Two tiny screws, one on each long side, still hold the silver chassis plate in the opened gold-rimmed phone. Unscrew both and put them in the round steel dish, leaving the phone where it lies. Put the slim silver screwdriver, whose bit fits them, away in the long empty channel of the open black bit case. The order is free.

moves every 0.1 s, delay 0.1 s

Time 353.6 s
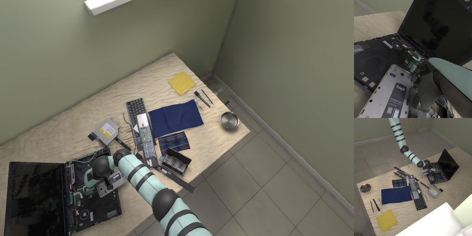C568 R401699243500600500409501459006t516532608i522561610m505544574r489540566l473538559e490636226

hold
R501501500
hold
R502501501
Ri500500499
R502501501t499500500
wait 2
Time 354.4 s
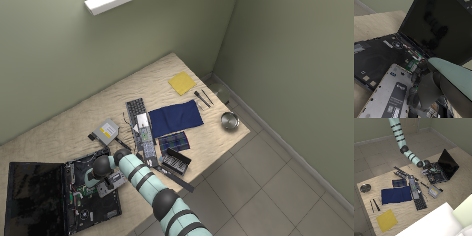C568 R401699243500600500409500459005t516533608i522562609m505544574r489540566l473538559e490636226

R501500500t500499501i500499500
hold
Rt500499501
Ri500499500
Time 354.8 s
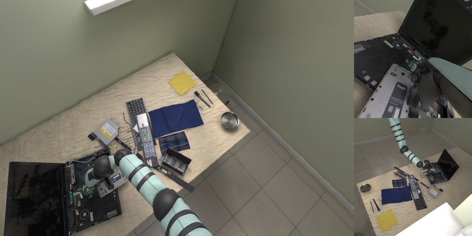C568 R402699243500600500409501459005t515532608i522562609m505544574r489540566l473538559e491636226

hold
Rt500498501
Ri500499500
hold
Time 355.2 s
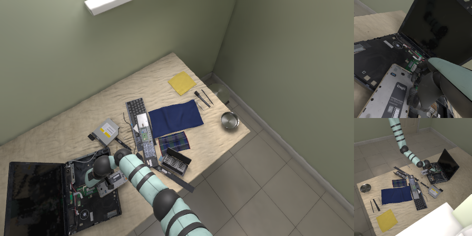C568 R402699243500600500409501459005t515532608i522561610m505544574r489540566l473538559e491636226

Rt500501500
Rt500502499i500498499
R500499500t501504498i500496498m500500497r500500497l500500498
R500498500
R499497500499502501500t501503499i500497499m500500497r500500497l500500497
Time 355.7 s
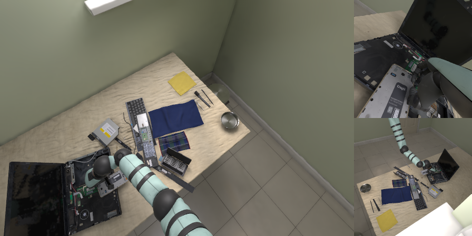C568 R402699243501600500409501459003t516534608i522559609m505544573r489540565l473538559e490636226

R498498500498506500500t500502500m500500497r500500497
R498499499497510500500t499497501i500501501m500500503r500500503l500500502
R497499499497512500500t499498502i500502502l500500503
R497500499497513500500
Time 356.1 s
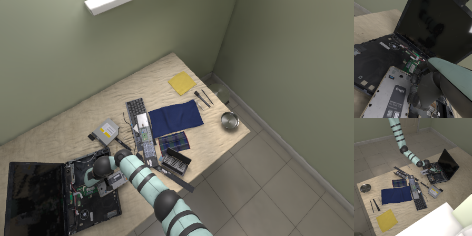C568 R401698243500600497406499467000t516536607i522557608m505544570r489540562l473537557e492637224

R497500499497513500500
R497500498497512500500i500501500
R498501499498507500500
hold
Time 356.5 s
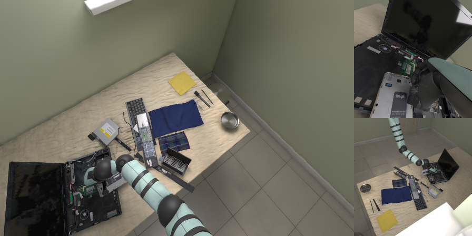C568 R400698242500600492401498486002t515534609i522559610m505544574r489540566l473538559e495640220

R500501501500501500500
hold
hold
hold
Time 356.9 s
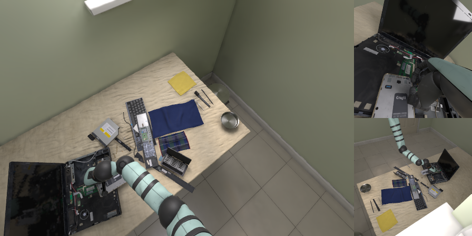C568 R400698242499600492401498489002t515534609i522559610m505544574r489540566l473538559e495640220

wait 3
R501501500
hold
R501502500
R500503500
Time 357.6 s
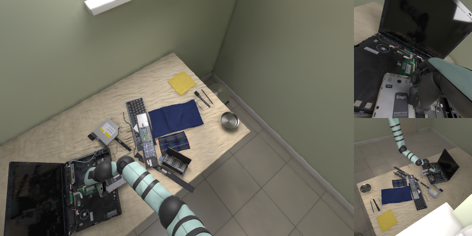C568 R400699242499600492401498488002t515534609i522559610m505544574r489540566l473538559e495640220

R500502500
Rt500499500
hold
hold
Rt500499501
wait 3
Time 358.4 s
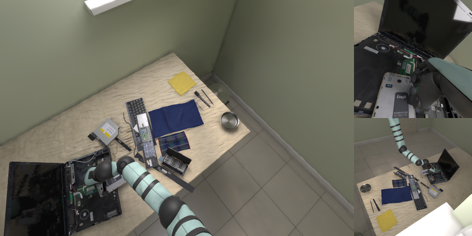C568 R400699242499600492401498488002t516534608i522559609m505544574r489540566l473538559e495640220

hold
R501501501
hold
hold
Rt499498502i500500501
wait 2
Rt500502500i500497500
Rt500504500i500495500
Ri500495500
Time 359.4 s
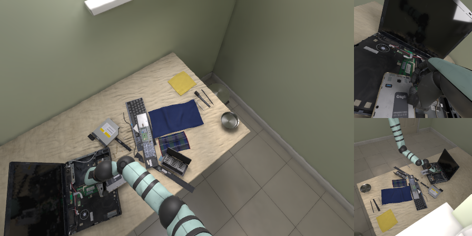C568 R400699242499600492401498488002t516535608i522558610m505544574r489540566l473538559e495640220

Rt500504500i500495500
Ri500495500
Rt500503500
Rt500503500
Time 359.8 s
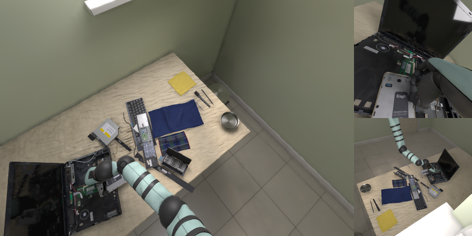C568 R400699243499600492401498488000t516539608i521552609m505544574r489540566l473538559e495640220

Rt500504500
Rt500500499i500498499
Rt500503498i500496497m500500498r500500498l500500498
Rm500500497r500500497
Ri499496498m500500497l500500497
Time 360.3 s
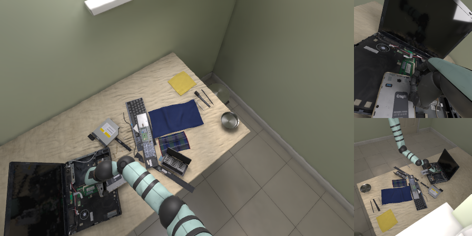C568 R400699242499600492401498488000t516540608i521550609m505544573r489540565l473538558e495640220

Rm500500497r500500497
Rm500500497r500500497l500500498
Rm500500497l500500498
R500500500m500500497r500500497l500500498
Rm500500497l500501498
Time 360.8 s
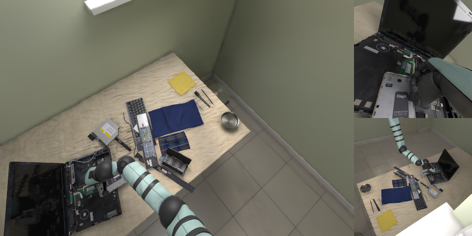C568 R400699242499600492401498488000t516540608i521550609m505544568r489540561l473538555e495640220

R500499500m500500497r500501498
R500498500m500501498l500501499
Rr500501499l500501499
R500498500r500501499
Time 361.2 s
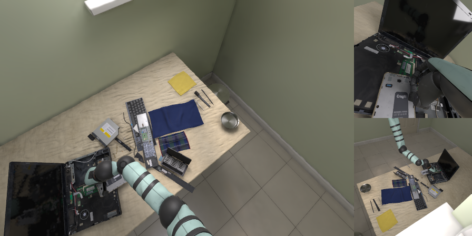C568 R400699242499600492401498488000t515540608i521549609m505544565r488541558l473539553e495640220

Rr500501499l500501499
hold
R500500500
hold
Rt501502500i500498499
Rm500499501r500500501l500499501
Rm500499502r500499502l500499502
Rm500499503
Rt500502499r500499502
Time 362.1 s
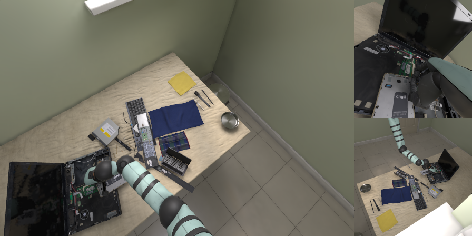C568 R400698242499600492401498488000t516540608i521550610m505544566r488542558l473539553e495640220

R500499500l500500501
R500498500
R500496500
R500495500
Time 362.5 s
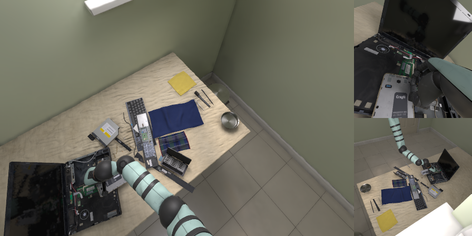C568 R400698242499600492401498488000t515540608i521550610m505544568r488541560l473539554e495640220

R500496501
R500498501
R500499500i500498499
hold
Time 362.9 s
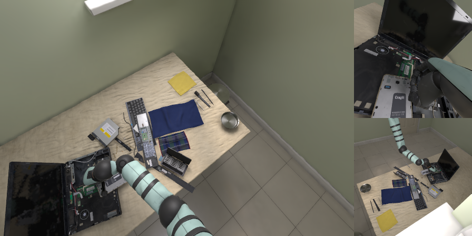C568 R400696243499600492401498488000t515540608i521550610m505544568r488541560l473539555e495640220

hold
Rt500501499
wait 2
R500501499501496500500i500500499m500500501r500500501
R500502499502493500500t500498500i500504500m500500503r500500503l500499502
R499502499503490500500t500495500i501509500m500500506r500499505l500499504
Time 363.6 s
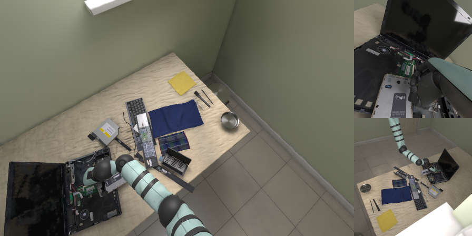C568 R400696242500600493401499484000t515539608i521550609m505544568r489541561l473539555e495640221

R499503498504487500500t500494500i501509500r500499505l500499504
R499503498504486500500
R500503498504487500500t500499500i500502500
R500502499502492500500m500500501l500500501
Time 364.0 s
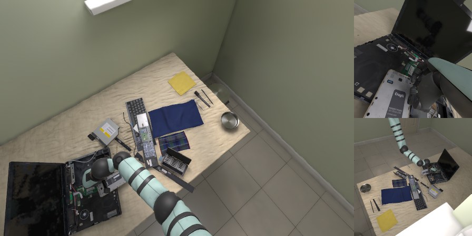C568 R400698242500600499406500466003t515534608i522559609m505544574r489540566l473538559e491637224

R500502499t501500500
hold
hold
hold
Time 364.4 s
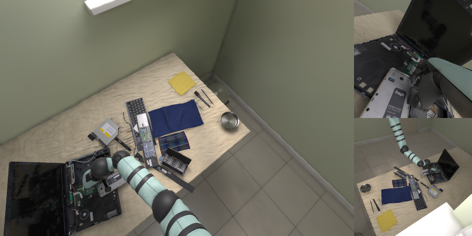C568 R400698242500600500408500462003t516534608i522559609m505544574r489540566l473538560e490636225

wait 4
R500501500
R501502501
R501503500
R500503500
hold
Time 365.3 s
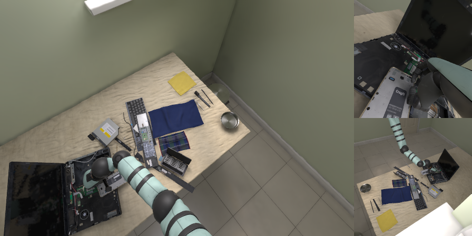C568 R400699242500600500408500462003t516534608i522559609m505544574r489540566l473538560e490636225

hold
Rt499500501
Ri500500501
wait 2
Ri500501501
Rt500500501
hold
R500501501
hold
R499502502
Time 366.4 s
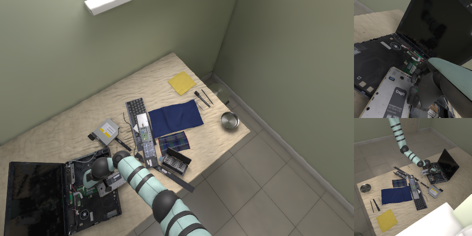C568 R400699242500600500408500462002t516534608i522559610m505544574r489540566l473538560e490636225

Ri500502501
Rt499499502
Rt499498502
hold
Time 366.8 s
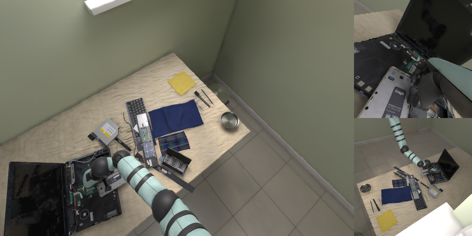C568 R399699242500600500408500462001t516535608i522559610m505544574r489540566l473538560e490636225

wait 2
Rt498497502
R501503501i500501500
hold
R501503502
Rt498496502
hold
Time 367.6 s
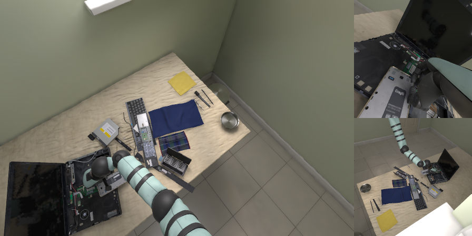C568 R399699243500600500408500462002t516535608i522560609m505544574r489540566l473538560e490636225

hold
Rt498496502
Ri500500501
hold
Rt498495503
hold
Rt499499501i500498500
Rt500503501i500495500
Rt500504500
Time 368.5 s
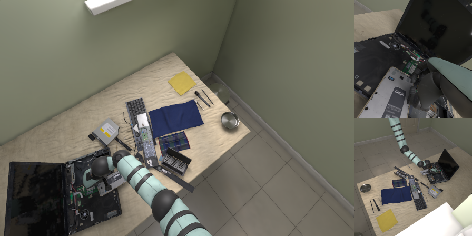C568 R399699243500600500408500462002t515534608i522558610m505544574r489540566l473538560e490636225

Ri500495500
Rt500503500i500495500
hold
Rt500502501
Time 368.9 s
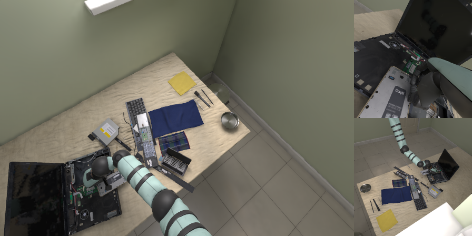C568 R399699243500600500408500462000t516538607i521552609m505544574r489540566l473538560e490636225

Rt499503501i500501500
hold
Rt499500500i500498499m500500499
Rt500501499i500494498m500500498r500500498l500500498
Rt500503498i499492496m500500497r500500497
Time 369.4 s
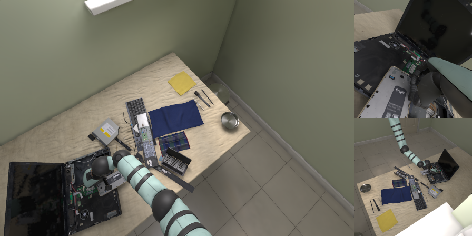C568 R399699243500600500408500462000t516540608i521552609m505544574r489540566l473538560e490636225

Rt501505498m500500497l500500497
Rm500500497r500500497
R501501500m500500497r500500497l500500498
R501500500m500500497l500500498
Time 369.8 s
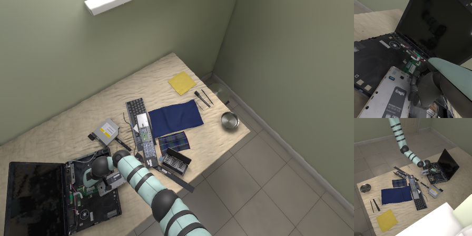C568 R399699243500600500408500462000t516540607i521549608m505544571r489540563l473538557e490636225

R501499500m500500497r500500497l500500498
Rm500500497l500500498
R500499500t501505498m500500497r500501497l500501498
R500498500m500500497l500501498
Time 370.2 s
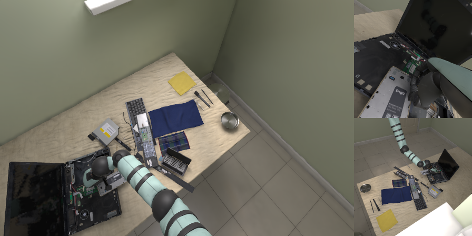C568 R400699243501600500408500462000t516540607i521549609m505544567r489540559l473538554e490636225

Rm500500497r500501498l500501498
Rm500501498r500501499l500501498
Rr500501499
Rr500501499l500501499
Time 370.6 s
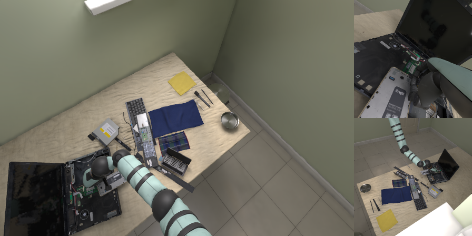C568 R400699243500600500408500462000t516540607i521549609m505545563r488542556l472539551e490636225

Rt500501500i500498500m500501499r500501499l500501499
Rm500500502r500500501l500500501
Ri500498499m500499503r500499503l500499502
Rm500499504l500499503
Rr500499503
R500498500m500500502l500500502
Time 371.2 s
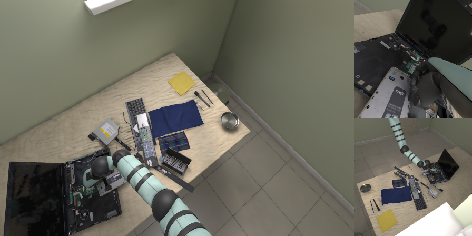C568 R400698243500600500408500462000t515539608i521549609m505544566r488541559l473539553e490636225

R500497500r500500501
R500496500
R500496500
R500497500
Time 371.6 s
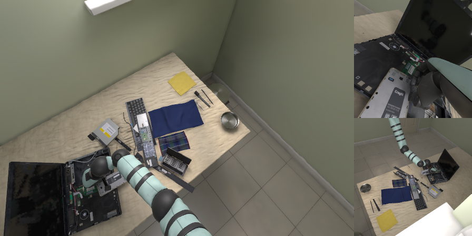C568 R400697243500600500408500462000t515539608i521549609m505544567r488541560l473539555e490636226

R500498500
Ri500499499
R500499500
hold
Ri500498499
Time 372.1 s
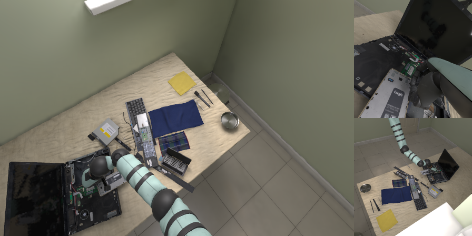C568 R400696243500600500408500462000t515539608i521550609m505544567r488541560l473539555e490636226

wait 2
R498500494500498500500t500501499i500499499m500500501r500500501l500499501
R497500488500495500500t500497500i500505500m500500503r500499503l500499502
R495501483500493500500t500493501i501510500m500500505r500499505l500499504
R495501483500493500500t500492501i501511500m500500505r500499505l500499504
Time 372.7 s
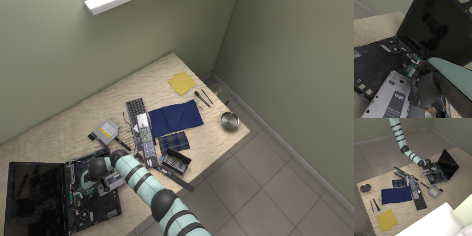C568 R399696240500600500409500458000t515539608i521551609m505544569r489541561l473538556e489635225

R496501486500494500500t500495500m500500504
R498502491
R500503495500499500500
R501504496
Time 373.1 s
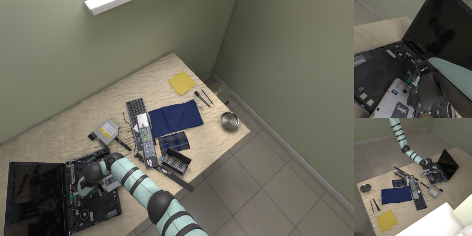C568 R397697234500600500413500451006t515532608i522561609m505544574r489540566l473537559e487635224

R500503497
R500502498
hold
hold
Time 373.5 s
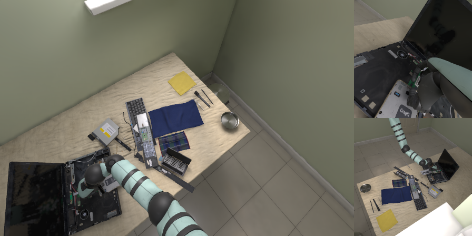C568 R397698233500600500413500451006t515531608i522562609m505544574r489540566l473537559e487635223

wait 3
R500501500
R500502500
R500502500
R499502500
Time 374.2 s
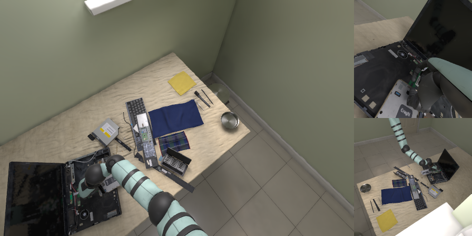C568 R397699233500600500413500451006t515531608i522562609m505544574r489540566l473537559e487635223

R499501499
R499500498
R498501497
R498500497
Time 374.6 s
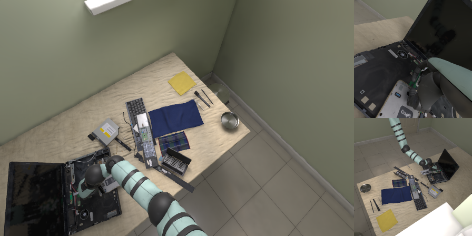C568 R397699232500600500413500451006t515531608i522562609m505544574r489540566l473537559e487635223

R498500497t500500501
R498501497
R497500497
R497500497
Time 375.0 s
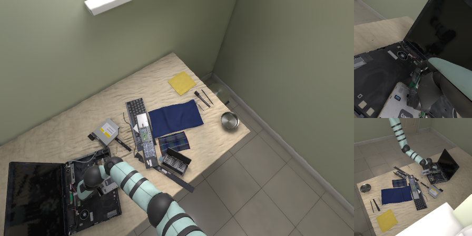C568 R396699231500600500413500451007t515531608i522562609m505544574r489540566l473537559e486635223

R498501497
R498501496
R498501496t501501500
R498501497
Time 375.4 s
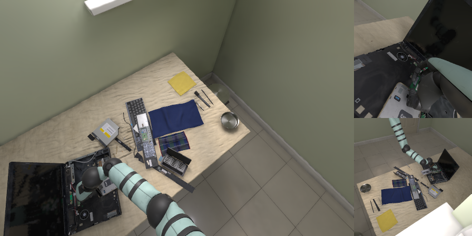C568 R395699230501600500413501451007t515531609i522562609m505544574r489540566l473537559e486635222

hold
hold
Rt500501500
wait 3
R500500499
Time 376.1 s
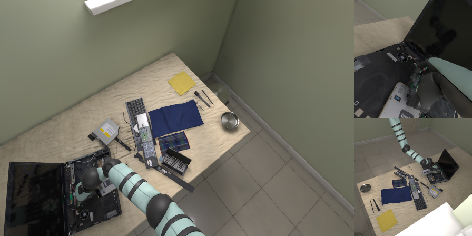C568 R395699230501600500413501451007t516531608i522562609m505544574r489540566l473537559e486635222

R499500498
R499501497
R499501498
hold
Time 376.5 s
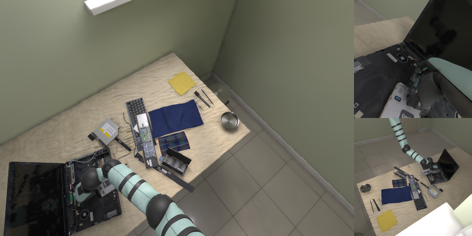C568 R394699229500600500413500451006t516531608i522562609m505544574r489540566l473537559e486635222

R500500499
R501499500
R501497500
R501495501
R502492502
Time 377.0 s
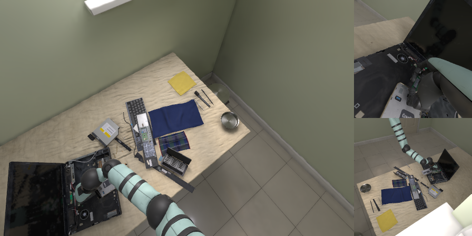C568 R395698229500600500413500451006t516532608i522562609m505544574r489540566l473537559e486635221

R504489503t500499500
R505486503500502500500
R508485503500507500500
R511485504500511500500
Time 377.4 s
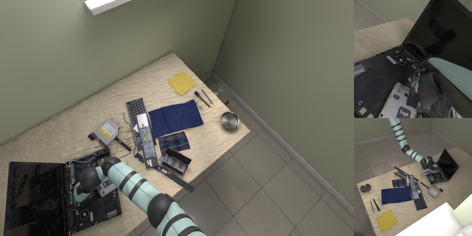C568 R396694230500600500412500452007t516531608i522562609m505544574r489540566l473537559e487636222

R514485505500514500500
R514484505500516500500
R514484505499516500500
R513484505500516500500
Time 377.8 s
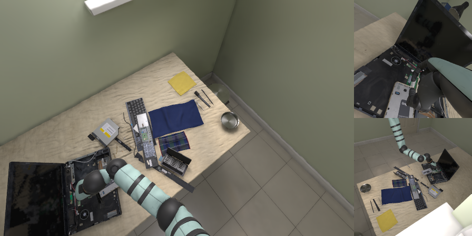C568 R402687232500600500404500471007t516531608i522562609m505544574r489540566l473537559e495640218

R511487505500513500500
R508491502500509499500
R504495502500505499500
R501498501500502500500
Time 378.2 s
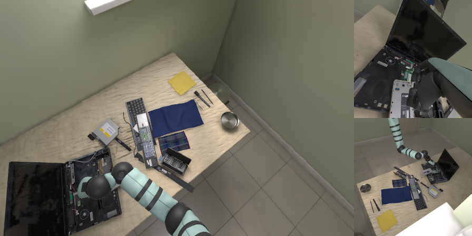C568 R407681234500600500400500491007t516531608i522562609m505544574r489540566l473537559e500643215

hold
hold
Ri500500501
Rt500497504i500505506m500500504
Rt499486513i501518515m500502521
